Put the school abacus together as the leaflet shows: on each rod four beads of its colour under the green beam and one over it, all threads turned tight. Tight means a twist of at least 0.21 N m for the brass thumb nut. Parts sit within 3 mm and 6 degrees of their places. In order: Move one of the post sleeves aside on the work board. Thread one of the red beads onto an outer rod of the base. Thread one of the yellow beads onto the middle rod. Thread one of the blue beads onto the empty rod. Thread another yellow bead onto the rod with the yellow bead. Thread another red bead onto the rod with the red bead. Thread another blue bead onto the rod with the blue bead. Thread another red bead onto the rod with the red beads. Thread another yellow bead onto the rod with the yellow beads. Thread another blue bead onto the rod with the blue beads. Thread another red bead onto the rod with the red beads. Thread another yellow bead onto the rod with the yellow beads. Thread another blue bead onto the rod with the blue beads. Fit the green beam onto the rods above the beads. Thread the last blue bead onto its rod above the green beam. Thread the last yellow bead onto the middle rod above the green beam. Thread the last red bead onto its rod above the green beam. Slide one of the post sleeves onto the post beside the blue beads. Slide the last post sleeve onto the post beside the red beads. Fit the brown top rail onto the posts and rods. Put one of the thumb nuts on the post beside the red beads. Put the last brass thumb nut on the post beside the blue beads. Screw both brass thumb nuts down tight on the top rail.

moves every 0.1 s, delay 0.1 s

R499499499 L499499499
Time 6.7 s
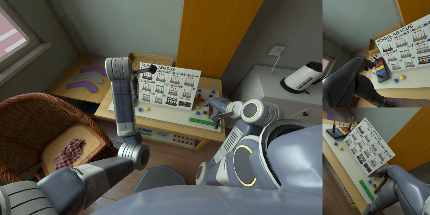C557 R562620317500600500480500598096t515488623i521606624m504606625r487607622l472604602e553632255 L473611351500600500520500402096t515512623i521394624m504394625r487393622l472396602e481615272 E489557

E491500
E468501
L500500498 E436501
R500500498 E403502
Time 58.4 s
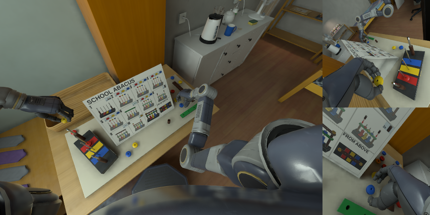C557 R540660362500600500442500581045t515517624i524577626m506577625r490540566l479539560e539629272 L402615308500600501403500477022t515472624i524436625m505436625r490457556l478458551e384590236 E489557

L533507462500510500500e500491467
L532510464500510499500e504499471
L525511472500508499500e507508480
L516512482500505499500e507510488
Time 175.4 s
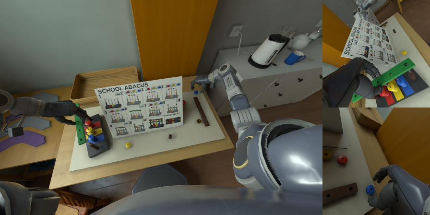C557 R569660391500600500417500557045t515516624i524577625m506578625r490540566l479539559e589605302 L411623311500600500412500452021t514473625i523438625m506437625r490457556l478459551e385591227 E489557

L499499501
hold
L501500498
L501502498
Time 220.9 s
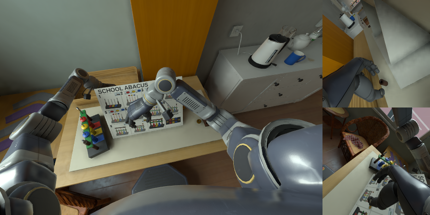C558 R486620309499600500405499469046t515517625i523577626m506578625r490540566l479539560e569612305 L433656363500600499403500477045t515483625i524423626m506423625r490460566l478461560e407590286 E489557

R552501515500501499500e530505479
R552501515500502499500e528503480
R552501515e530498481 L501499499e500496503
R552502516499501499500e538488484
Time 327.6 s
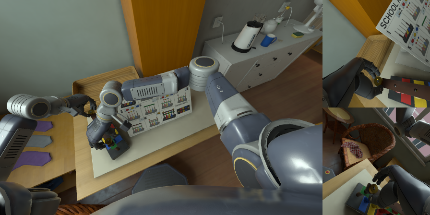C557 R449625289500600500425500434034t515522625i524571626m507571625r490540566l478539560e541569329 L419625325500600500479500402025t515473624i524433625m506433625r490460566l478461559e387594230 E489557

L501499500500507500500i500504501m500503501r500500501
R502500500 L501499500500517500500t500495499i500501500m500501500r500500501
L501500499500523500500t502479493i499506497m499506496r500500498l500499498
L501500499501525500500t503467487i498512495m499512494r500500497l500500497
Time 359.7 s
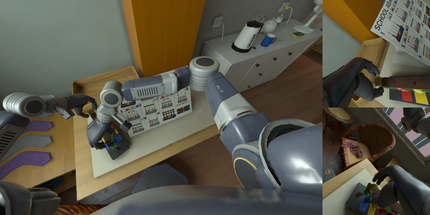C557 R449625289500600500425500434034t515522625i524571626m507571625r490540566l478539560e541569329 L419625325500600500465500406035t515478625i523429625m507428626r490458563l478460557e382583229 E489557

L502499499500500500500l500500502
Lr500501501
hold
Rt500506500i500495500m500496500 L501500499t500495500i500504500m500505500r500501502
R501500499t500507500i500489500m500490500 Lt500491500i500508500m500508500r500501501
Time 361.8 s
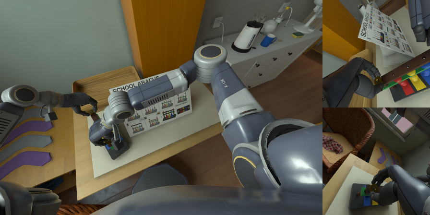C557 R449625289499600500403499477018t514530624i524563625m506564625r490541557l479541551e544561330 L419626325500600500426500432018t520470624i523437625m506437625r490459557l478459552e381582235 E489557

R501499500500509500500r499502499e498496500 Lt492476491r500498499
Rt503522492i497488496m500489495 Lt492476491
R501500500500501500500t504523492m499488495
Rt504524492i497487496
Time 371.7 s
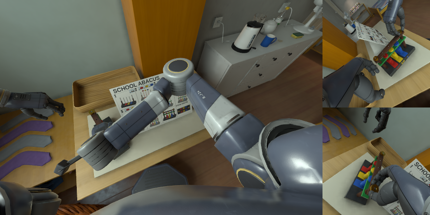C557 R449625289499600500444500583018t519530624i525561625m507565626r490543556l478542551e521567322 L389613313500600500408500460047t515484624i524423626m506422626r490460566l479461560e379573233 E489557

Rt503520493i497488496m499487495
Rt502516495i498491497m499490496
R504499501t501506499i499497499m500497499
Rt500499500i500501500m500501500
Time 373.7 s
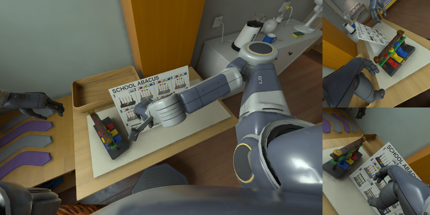C557 R489615307500600500431500572046t515516625i524578626m507577626r490540566l478540559e575557328 L388612313500600500408500460047t515484624i524423626m506422626r490460566l479461560e378572232 E489557

hold
hold
hold
hold
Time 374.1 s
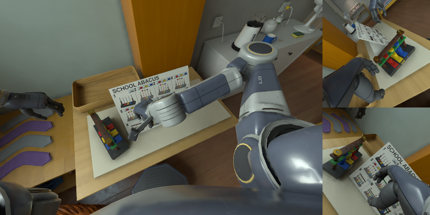C557 R489615307500600500431500572046t515516625i524578626m507577626r490540566l479539560e575557328 L388612313500600500408500460047t515484624i524423626m506422626r490460566l479461560e379572232 E489557

hold
hold
hold
hold
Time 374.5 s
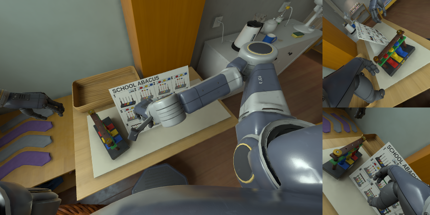C557 R489615307500600500431500572046t515516625i524578626m507577626r490540566l479539560e575557328 L388612313500600500408500460047t515484624i524423626m506422626r490460566l479461560e379572232 E489557

hold
hold
hold
hold
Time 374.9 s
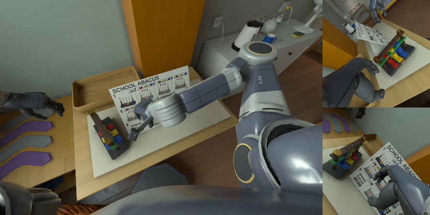C557 R489615307500600500431500572046t515516625i524578626m507577626r490540566l479539560e575557328 L388612313500600500408500460047t515484624i524423626m506422626r490460566l479461560e379572232 E489557

done
